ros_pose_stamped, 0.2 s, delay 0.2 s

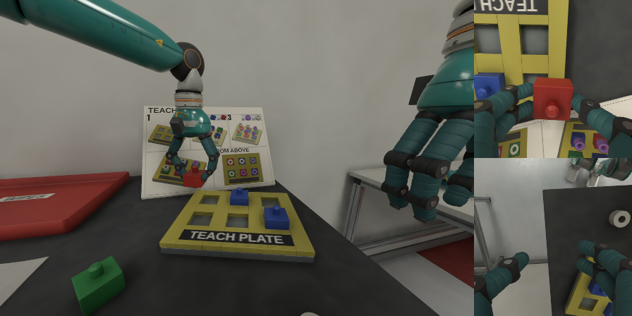R 382 -202 145, 0 2 -100, -32 95 1, 56, tips 0 -37 145, 12 36 147, -12 35 147. L 551 142 102, 0 0 -100, 2 100 0, 38, tips 0 27 145, 12 -28 146, -12 -28 146. Base. Head 5 15. Camera 201 8 235, 96 8 -26, 9 -100 0
right_pose: {position: {x: 0.3821, y: -0.2019, z: 0.1452}, orientation: {x: -0.162, y: 0.987, z: 0.008, w: 0.003}}
right_gripper: {position: 0.0555}
right_thumb: {thumb_x: 0.0000, thumb_y: -0.0369, thumb_z: 0.1453}
right_index: {index_x: 0.0115, index_y: 0.0361, index_z: 0.1471}
right_middle: {middle_x: -0.0115, middle_y: 0.0353, middle_z: 0.1465}
left_pose: {position: {x: 0.5508, y: 0.1425, z: 0.1020}, orientation: {x: 0.010, y: 1.000, z: 0.000, w: 0.000}}
left_gripper: {position: 0.0383}
left_thumb: {thumb_x: 0.0000, thumb_y: 0.0275, thumb_z: 0.1450}
left_index: {index_x: 0.0115, index_y: -0.0279, index_z: 0.1462}
left_middle: {middle_x: -0.0115, middle_y: -0.0280, middle_z: 0.1462}
base: {forward: 0.0000, left: 0.0000, turn_left: 0.000}
head: {pan: 0.088, tilt: 0.262}

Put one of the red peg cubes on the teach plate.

right_pose: {position: {x: 0.3820, y: -0.2020, z: 0.1451}, orientation: {x: -0.162, y: 0.987, z: 0.008, w: 0.003}}
right_gripper: {position: 0.0557}
right_thumb: {thumb_x: 0.0000, thumb_y: -0.0372, thumb_z: 0.1453}
right_index: {index_x: 0.0115, index_y: 0.0364, index_z: 0.1471}
right_middle: {middle_x: -0.0115, middle_y: 0.0357, middle_z: 0.1465}
left_pose: {position: {x: 0.5593, y: 0.1116, z: 0.0711}, orientation: {x: -0.008, y: 1.000, z: -0.004, w: 0.002}}
left_gripper: {position: 0.0238}
left_thumb: {thumb_x: 0.0000, thumb_y: 0.0089, thumb_z: 0.1386}
left_index: {index_x: 0.0115, index_y: -0.0128, index_z: 0.1424}
left_middle: {middle_x: -0.0115, middle_y: -0.0129, middle_z: 0.1424}
base: {forward: -0.0001, left: 0.0002, turn_left: 0.000}
